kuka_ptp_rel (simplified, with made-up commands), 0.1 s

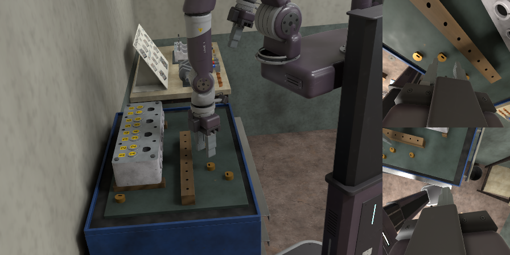R joints -43 17 25 98 37 27 -77, 343 160 272, 2 40 -92, 100 -4 0, 0. L joints 88 19 57 103 -18 0 27, 70 448 79, 0 1 -100, 99 11 0, 40. Torso joints 956. Base. Camera -854 950 736, 78 -39 -48, -48 -87 -8

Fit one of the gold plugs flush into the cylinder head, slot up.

R: PTP_REL {A1 -0.05, A2 0.07, A3 -0.04, A4 -0.05, A5 -0.07, A6 0.00, A7 0.11}
L: PTP_REL {A1 0.39, A2 -0.21, A3 2.69, A4 -2.55, A5 -0.92, A6 0.04, A7 0.08}
